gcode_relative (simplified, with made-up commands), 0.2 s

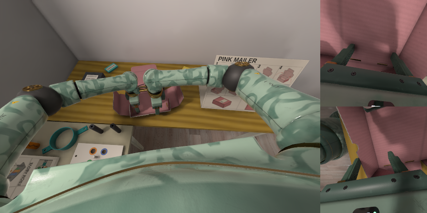R 403 -28 848, -5 0 -100, 100 2 -5, 72. L 468 84 795, 0 0 -100, -100 -3 0, 95. Base. Head -8 62. Camera 117 -10 1378, 47 -7 -88, -14 -99 0

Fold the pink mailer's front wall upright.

T1 G91 G1 X-2.7 Y-0.1 Z0.2 A0.2 B-0.1 C0.4 S32.2
T2 G91 G1 X0.0 Y0.0 Z0.0 A0.0 B0.0 C0.0 S95.4
